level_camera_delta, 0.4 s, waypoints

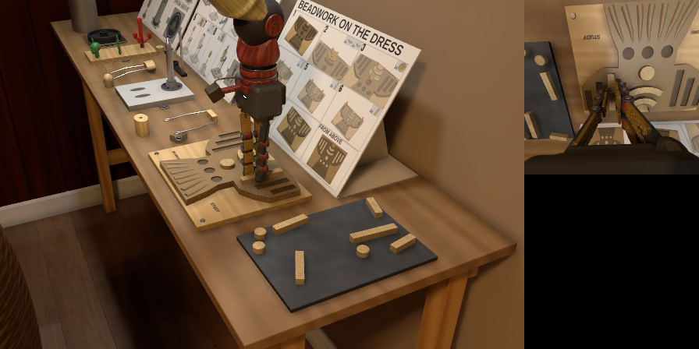R -7 531 900, -1 100 0, -44 0 90, 12. Camera 579, 0 52 86, 100 0 0

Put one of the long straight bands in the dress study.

R500500500501500500515
